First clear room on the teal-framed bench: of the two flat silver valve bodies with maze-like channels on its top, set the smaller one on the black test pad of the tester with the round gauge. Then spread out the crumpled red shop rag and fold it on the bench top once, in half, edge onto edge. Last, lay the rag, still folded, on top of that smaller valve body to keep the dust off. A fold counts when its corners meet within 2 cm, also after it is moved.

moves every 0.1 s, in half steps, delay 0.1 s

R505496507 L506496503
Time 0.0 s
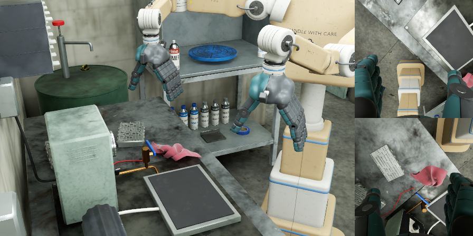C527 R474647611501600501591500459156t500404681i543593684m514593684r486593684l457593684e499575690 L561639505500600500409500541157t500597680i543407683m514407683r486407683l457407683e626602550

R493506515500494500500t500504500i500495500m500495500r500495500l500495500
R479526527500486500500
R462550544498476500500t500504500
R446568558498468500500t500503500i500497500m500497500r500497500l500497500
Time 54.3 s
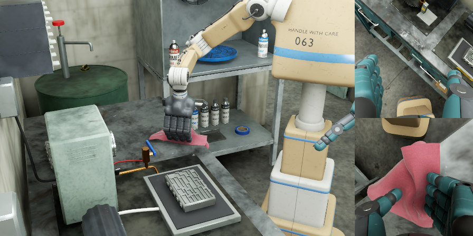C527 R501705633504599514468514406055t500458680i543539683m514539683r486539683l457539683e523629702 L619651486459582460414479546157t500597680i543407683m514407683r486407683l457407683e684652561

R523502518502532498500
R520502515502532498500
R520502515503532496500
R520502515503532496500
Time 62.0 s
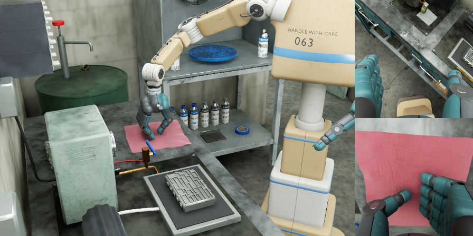C527 R472707638500600500404500472017t500481676i543525681m514525681r486525681l457525681e514614704 L618651486459582460414479546157t500597680i543407683m514407683r486407683l457407683e684652561

R504502503i500502502m500502502r500502502l500502502
R504502503498500500500t500496502i500502501m500501501r500501501l500502501
hold
Rt500509498i500496499m500496499r500496499l500496499
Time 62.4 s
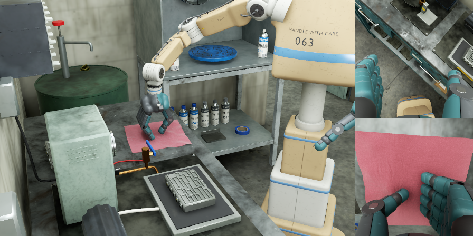C527 R472707638499600500404499472026t500475679i543527683m514527683r486527683l457527683e514613705 L619651486459582460414479546157t500597680i543407683m514407683r486407683l457407683e684652561

Rt500518494i500492498m500492498r500492498l500492498
Rt500524490i500489497m500489497r500489497l500489497
R504500503t500521491i500490497m500490497r500490497l500490497
Rt500514495i500493499m500493499r500493499l500493499
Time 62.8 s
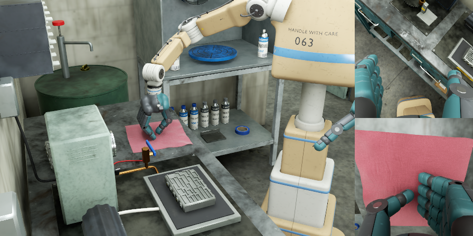C527 R472708638499600500404499472003t500490673i543519681m514519681r486519681l457519681e514614705 L618651486459582460414479546157t500597680i543407683m514407683r486407683l457407683e684652561

R504500503t500483508i500504503m500504503r500504503l500504503
R504494501500500500500l500507505
Rl500509504
Rl500507503
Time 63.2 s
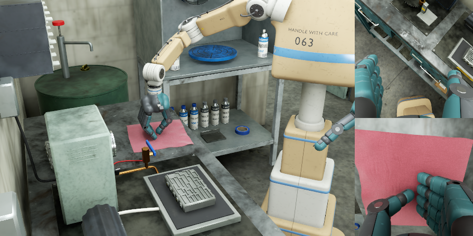C527 R472707639499600500404499472009t500484677i543519683m514519683r486519683l457519683e514613705 L619651486459582460414479546157t500597680i543407683m514407683r486407683l457407683e684652560

Ri500502501l500506503
Rt500494502
Rt500490502i500505500m500504500r500504500l500509502
R502496502t500483502i500512500m500511500r500510500l500516502
R504494503t500475501i500516500m500519500r500514500l500523501
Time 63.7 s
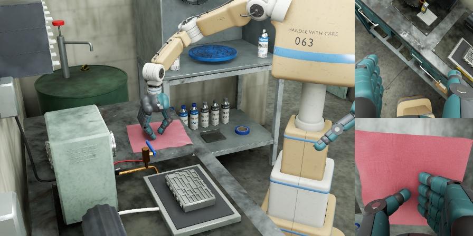C527 R472707638499600500404499472017t500478679i543522684m514522684r486522684l457522684e514613705 L618651486459582460414479546157t500597680i543407683m514407683r486407683l457407683e684652561

R504490503t500475501i500511500m500512500r500511500l500516501
R506488503t500479499l500506499
R508488503500502502500t500493499m500500499
R510490504499504504500t500503500l500499500
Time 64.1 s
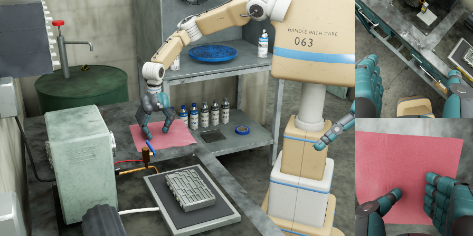C527 R472706639500600500404500472056t500455681i543537684m514537684r486537684l457537684e514611705 L618651486459582460414479546157t500597680i543407683m514407683r486407683l457407683e684652560

R509492506497506506500t500508500
R509494506497506504500
hold
hold
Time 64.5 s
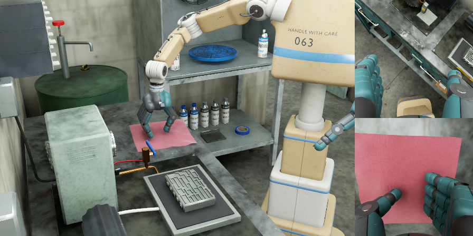C527 R474705639497600499403497476053t500458680i543536684m514536684r486536684l457536684e514609708 L619651486459582460414479546157t500597680i543407683m514407683r486407683l457407683e684652560

hold
hold
R504504501502500502500
R504510501
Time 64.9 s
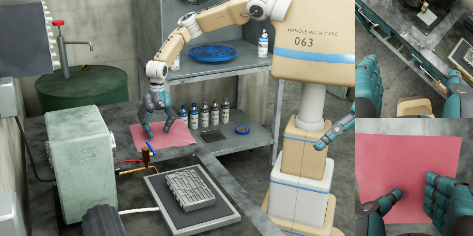C527 R474705639497600499403497476051t500460680i543536684m514536684r486536684l457536684e514609708 L618651486459582460414479546157t500597680i543407683m514407683r486407683l457407683e684652560

R504508501
R502502502
hold
hold
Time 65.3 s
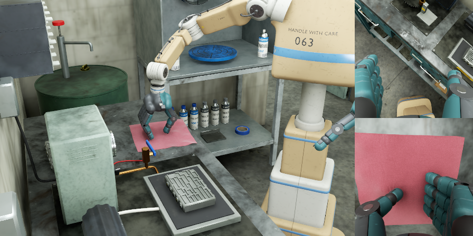C527 R474706639497600499403497476050t500460680i543536684m514536684r486536684l457536684e515611707 L619651486459582460414479546157t500597680i543407683m514407683r486407683l457407683e684652561

R501490504
R505480505t500500501
R517482507
R525490508
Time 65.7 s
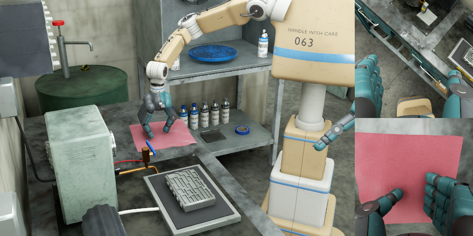C527 R474705640496600499403496476050t500460680i543536684m514536684r486536684l457536684e514609708 L618651486459582460414479546157t500597680i543407683m514407683r486407683l457407683e684652560

R521498510500498500500
R513506506
R508512503
R504514501
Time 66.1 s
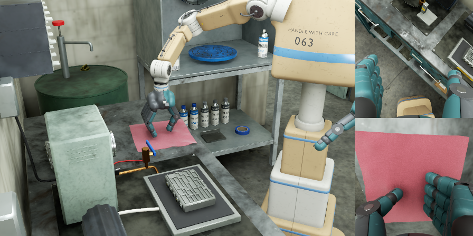C527 R478705641496600499403496475050t500460681i543536684m514536684r486536684l457536684e515607710 L619651486459582460414479546157t500597680i543407683m514407683r486407683l457407683e684652560

hold
hold
hold
Rt500499500
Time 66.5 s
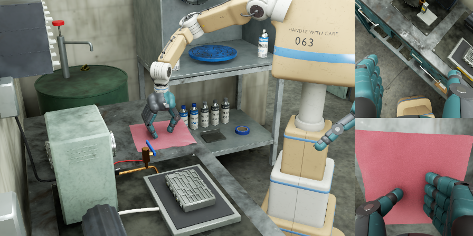C527 R478706641497600500403497475050t500461680i543536684m514536684r486536684l457536684e515610709 L619651486459582460414479546157t500597680i543407683m514407683r486407683l457407683e684652561

hold
Rt500501500
Rt500504500i500498500m500498500r500498500l500498500
Rt500510498i500496499m500496499r500496499l500496499
Rt500515497i500494499m500494499r500494499l500494499
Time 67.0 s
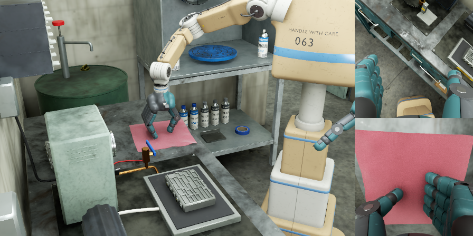C527 R478707641498600500403498475047t500462680i543535684m514535684r486535684l457535684e515610709 L619651486459582460414479546157t500597680i543407683m514407683r486407683l457407683e684652560

Rt500514497i500494499m500494499r500494499l500494499
R500500502t500515496i500493499m500493499r500493499l500493499
Rt500509498
R504500503t500493503i500501501m500501501r500501501l500501501
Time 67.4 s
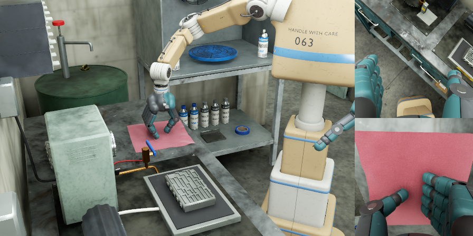C527 R478707641497600499403497476027t500475677i543529682m514529682r486529682l457529682e516610709 L618651486459582460414479546157t500597680i543407683m514407683r486407683l457407683e684652560

R504500503t500492504i500500501m500500501r500500501l500500501
Rt500496503i500501501m500501501r500501501l500501501
R504502503t500500501i500499500m500499500r500499500l500499500
hold
R504504503t500499501
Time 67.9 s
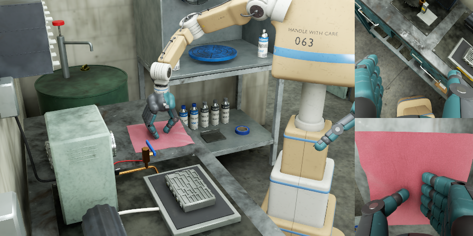C527 R478707641497600499403497475026t500476678i543528683m514528683r486528683l457528683e516610709 L619651486459582460414479546157t500597680i543407683m514407683r486407683l457407683e684652561

Rt500498502
Rt500497502
hold
R500504502t500495502i500501500m500501500r500501500l500501500
R498502502t500492502
R496502501t500487502i500505500m500505500r500505500l500505500
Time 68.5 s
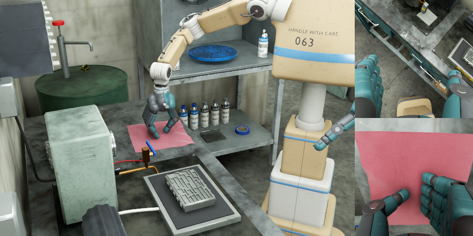C527 R478707641497600499403497475027t500476678i543528683m514528683r486528683l457528683e516611709 L619651486459582460414479546157t500597680i543407683m514407683r486407683l457407683e683652561

R494504501t500491502i500501500m500501500r500501500l500501500
R496504501t500485502i500506500m500506500r500506500l500506500
R498502502t500488502i500502500m500502500r500502500l500502500
R496502501t500482502i500507500m500507500r500507500l500507500
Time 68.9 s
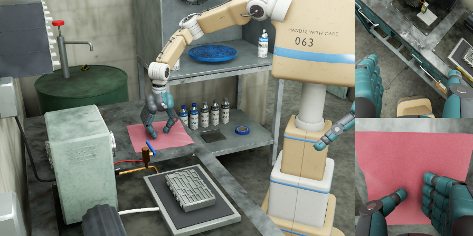C527 R476707640497600500403497475039t500468679i543533683m514533683r486533683l457533683e515611708 L618651486459582460414479546157t500597680i543407683m514407683r486407683l457407683e684652561

R498504502t500480501i500507500m500507500r500507500l500507500
R502504502t500479501i500506500m500506500r500506500l500506500
R506502503500500500500t500481501
Rt500485501
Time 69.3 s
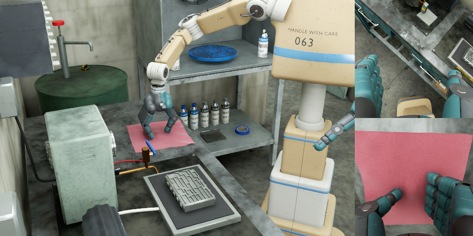C527 R475707640497600500403497475057t500457679i543539683m514539683r486539683l457539683e515611707 L618651486459582460414479546157t500597680i543407683m514407683r486407683l457407683e684652561

R504502503t500489501
Rt500493501
Rt500496501
Rt500498501
Rt500500501
R504504503t500502501
R504506503t500503501
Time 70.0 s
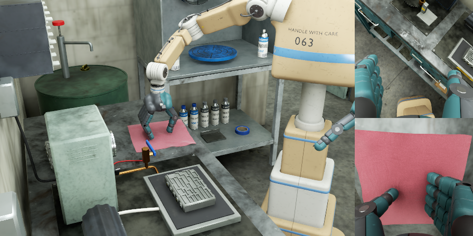C527 R475707640498600500403498475064t500449680i543540683m514540683r486540683l457540683e515611707 L619651486459582460414479546157t500597680i543407683m514407683r486407683l457407683e684652561

R504506503500502502500t500499501
Rt500504500i500498500m500498500r500498500l500498500
Rt500505500
hold
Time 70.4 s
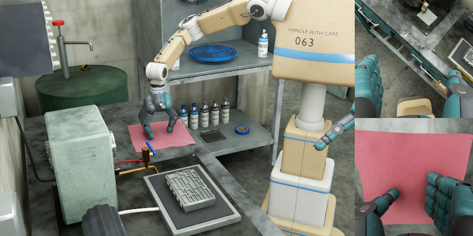C527 R475707640499600500403500476062t500451680i543539683m514539683r486539683l457539683e515612707 L619651486459582460414479546157t500597680i543407683m514407683r486407683l457407683e684652561

Rt500505500
R500504502
Rt500505500
hold
Rt500507500i500498500m500498500r500498500l500498500
R500506502t500518497i500493499m500493499r500493499l500493499
Rt500529493i500488498m500488498r500488498l500488498
